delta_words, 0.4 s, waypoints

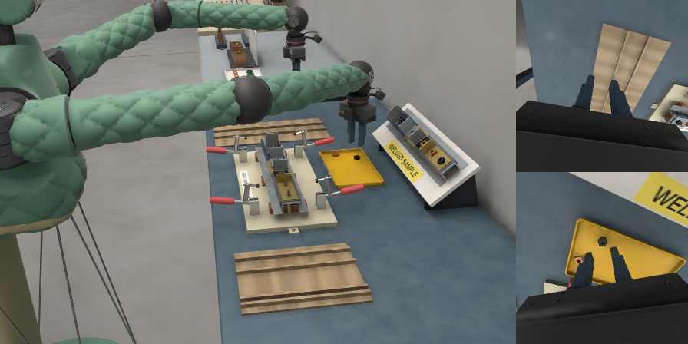R 281 679 1632, 0 100 0, 64 0 -76, 29. L 117 576 1988, 0 100 -1, 11 -1 -99, 26. Base. Camera 748, -2 43 90, 100 4 0

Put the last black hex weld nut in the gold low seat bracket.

R right 2 down 51 near 2 ccw 2 L right 1 B500500500
